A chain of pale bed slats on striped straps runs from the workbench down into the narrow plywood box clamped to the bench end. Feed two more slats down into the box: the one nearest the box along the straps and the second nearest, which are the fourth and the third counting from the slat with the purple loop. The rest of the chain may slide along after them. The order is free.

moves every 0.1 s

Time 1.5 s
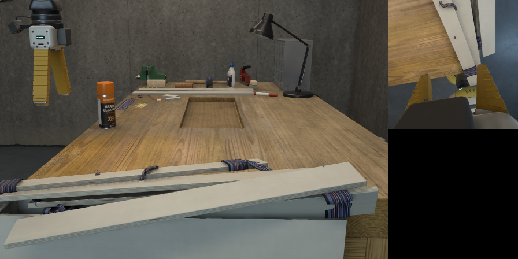C514 R420539482500600500496500400111e335412474

hold
hold
R504503500499499500481
R510507499499498500500
R521513498498496500500
R529517497496495500500
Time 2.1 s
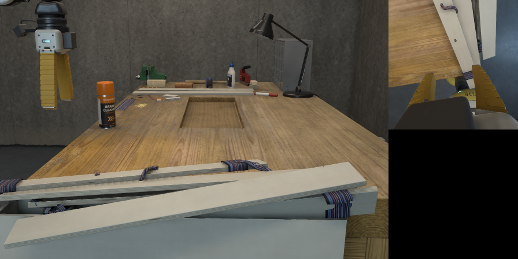C514 R424542482500600499499499400092e342412475

R536522497495493499500
R540524497495492499500
R541525496494492499500
R541525497494492500500
R539527497495493499500
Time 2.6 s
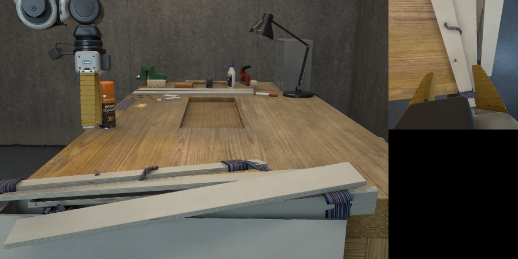C514 R444554480501599489513489401092e371418478

R537529496496494499500
R529531495497496499500
R520531495
R511524496
R507516497
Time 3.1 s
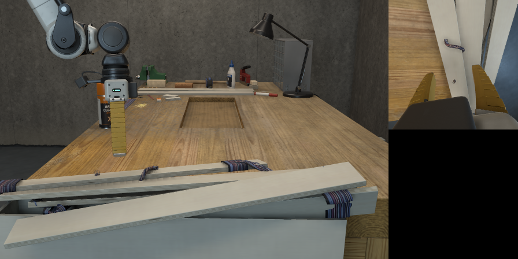C514 R458570478503599485519484403092e391429480

R503507499
hold
hold
hold
R500504499
R500509499
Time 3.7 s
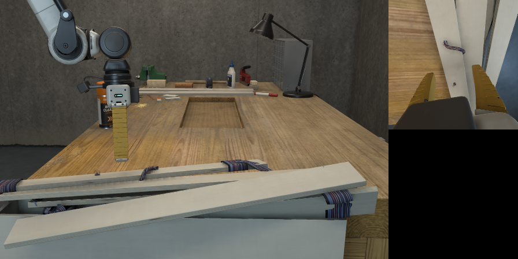C514 R458572477503599485519485403092e393430480

R501514498
R501517497
R501519497
R501519497
R501516498
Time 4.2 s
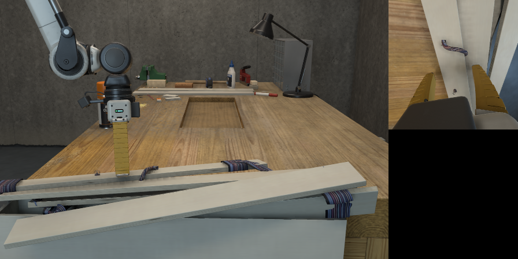C514 R459581476503599485519484403092e400436480

R501511498
hold
hold
R500501500
hold
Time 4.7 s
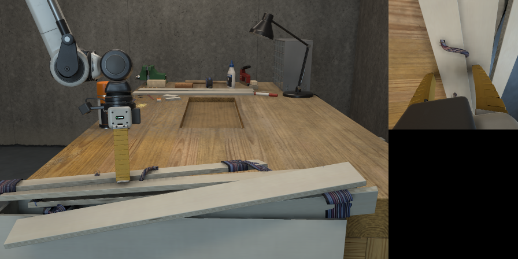C514 R459584475503599485519484403092e402438480

R500501500500500500460
R500501500500500500460
R500501500500500501460
hold
R500501501501500500460
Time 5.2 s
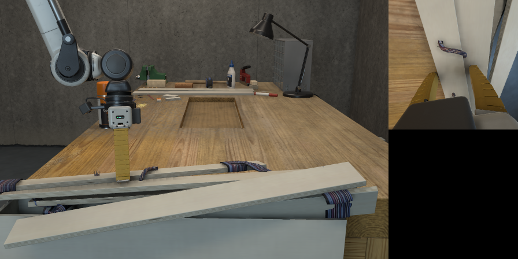C514 R459583475503599484519483403072e402438481

R500502501501500500460
R500502500502500500490
R501502500502500500490
R501501499503500500490
hold
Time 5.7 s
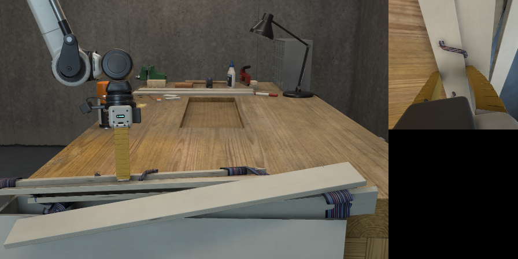C514 R459583476503598481519481404065e402438482

R500502499504500500490
R500503499503500500490
R500505499503500500460
R500501500500500500460
R500498501499500500462
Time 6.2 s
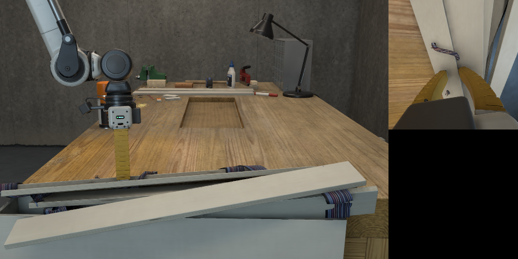C514 R459583475503599483520483403022e402438481

hold
hold
hold
hold
hold
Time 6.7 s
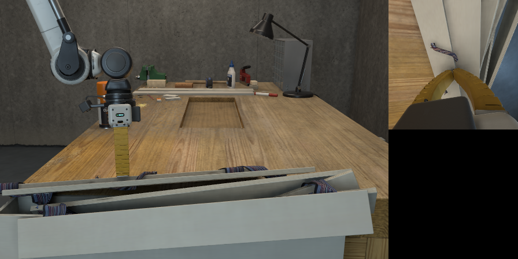C514 R459583476503598482520482404000e402438481

hold
hold
hold
hold
hold
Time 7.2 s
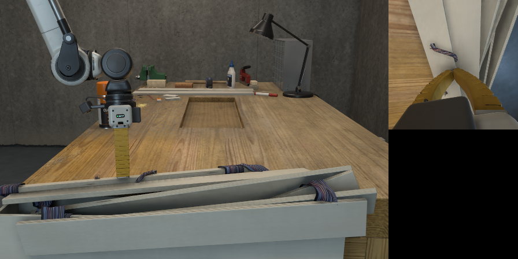C514 R459583476503598483519482404000e402438481

hold
hold
hold
hold
hold
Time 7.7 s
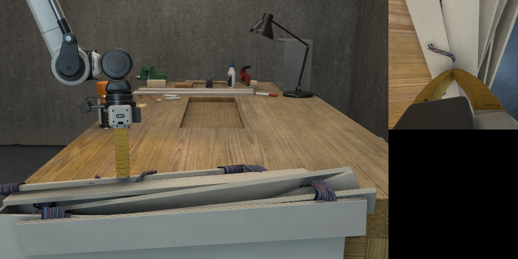C514 R459583476503598483519482404000e402438481

hold
hold
hold
hold
hold
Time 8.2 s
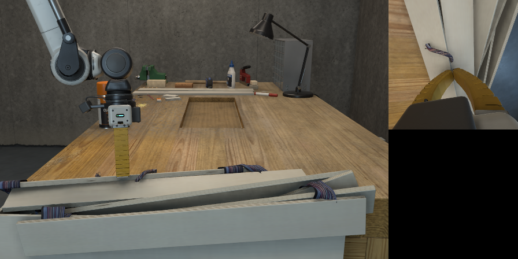C514 R459583476503598483519482404000e402438481

hold
hold
hold
hold
hold
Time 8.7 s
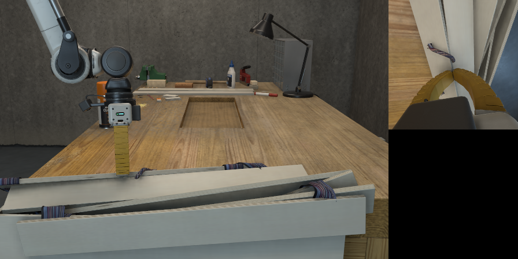C514 R459582476503598483519482404000e401437481

R501505499
hold
hold
hold
hold
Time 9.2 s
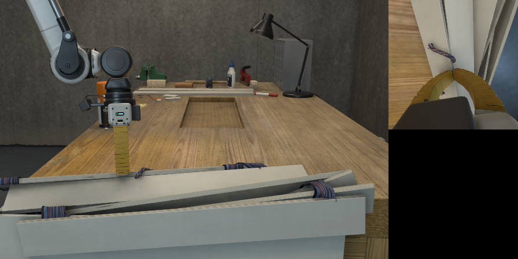C514 R459582476504599483520483403000e401437481

hold
hold
hold
hold
hold
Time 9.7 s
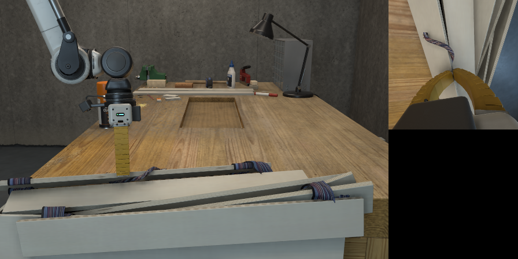C514 R459582476503598482519482404000e401438481

hold
R500498500
R500491499501500500540
R504479495501500500540
R510470491501501499540
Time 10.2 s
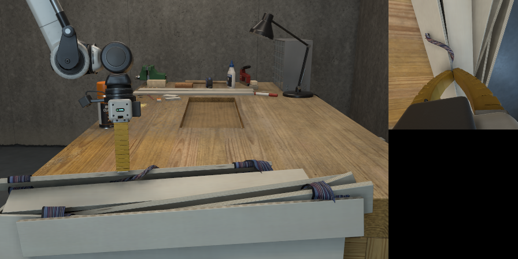C514 R460578475503599483519483403000e398435480

R524473487502502497540
R538482483503504496540
R545490480503504496540
R546493480503504495540
R545492480504504495540
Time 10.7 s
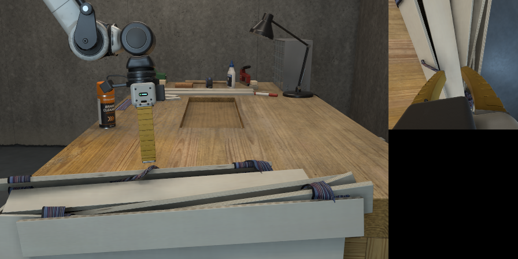C514 R478569466507599488513487402041e398434474

R548492479504504494540
R548494480504504494540
R548495482503504494530
R549498482503505494500
R549501483503504493500
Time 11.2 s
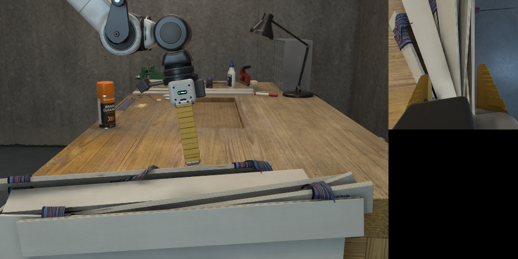C514 R502565456515599494504493400111e406442468

R548503485503504493500
R550505487503504492500
R549508488502504492500
R549508488502504492500
R547507489502504493500
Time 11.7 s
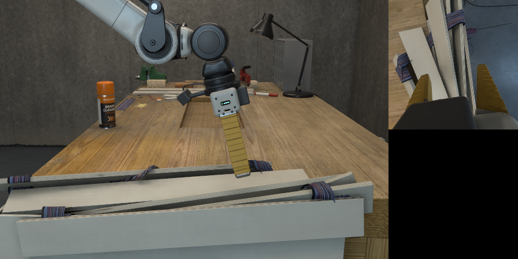C514 R528568449526597497497498400111e416456464

R541507491502503494500
R530505493501502495500
R518503495501501496500
R509502498
hold
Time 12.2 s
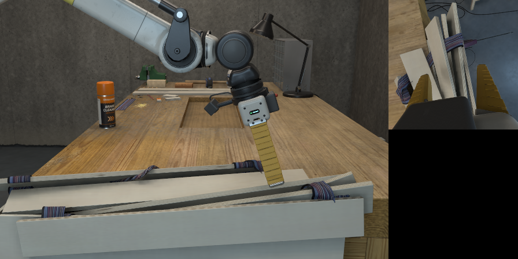C514 R541570445532595498493501400111e421467461

hold
hold
R502505500
R505511499
R507518499
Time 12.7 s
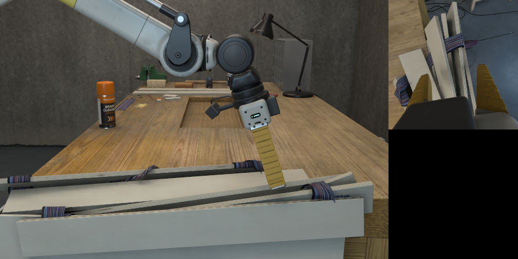C514 R542573445532595498493501400111e422469461

R508522499499501499500
R509525499
R509524499
R508520499
R505513499
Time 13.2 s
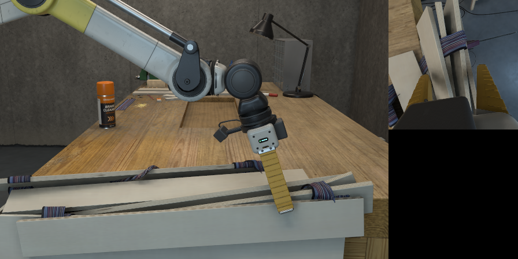C514 R547584444533594497492500400111e426480461

R502507500
hold
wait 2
R500500500500500500460
R500500500500500500460
R500500500500500500460
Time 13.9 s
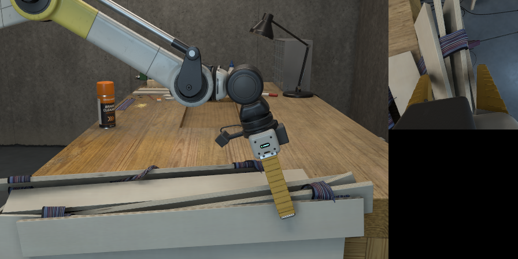C514 R547586444533594497492500400111e427482461

hold
R500500500500500500460
R500500499500500500460
R501499501500500500460
R501499503500500500460
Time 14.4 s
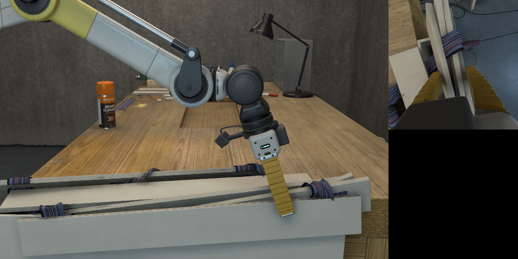C514 R547586444533594498493500400061e427482461

hold
hold
hold
hold
hold
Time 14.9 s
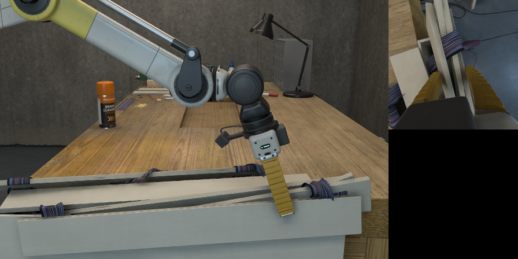C514 R547586444533594498493501400061e427482460

hold
hold
hold
hold
hold
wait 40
